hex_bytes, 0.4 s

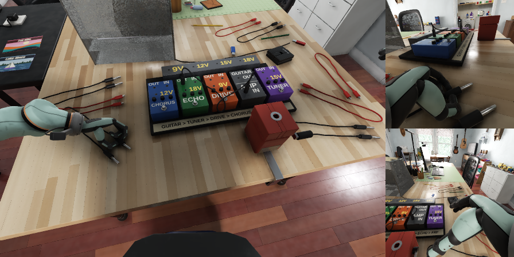R 364 203 258, -62 76 16, 25 0 97, 81, tips 13 -10 103, 18 89 104, 3 90 105. L -216 473 251, 50 77 -40, -62 0 -78, 4, tips 15 -26 89, 16 -49 90, 5 -37 59. Base. Head -1 44. Camera 473, 0 84 54, 100 -1 0

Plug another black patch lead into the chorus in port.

8008008008008008000008008008008008008008008008008318017C4800800800FFF8028048087FC80180A8007FD7DA800800800800800
